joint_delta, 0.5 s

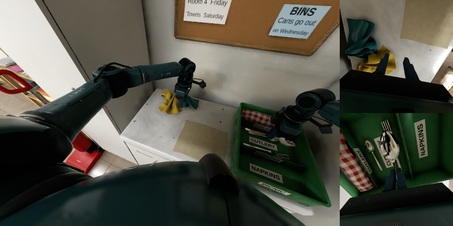R joints 69 54 -77 91 77 -86 -44, 491 -313 129, 1 -1 -100, -98 18 -1, 6. L joints 77 16 -86 60 -100 84 -53, 574 102 124, -1 -1 -100, -99 12 0, 40. Torso joints 505. Base. Camera 103 24 580, 62 20 -75, 31 -95 0

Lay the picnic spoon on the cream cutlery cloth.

R496410495555470472619498 B500500500
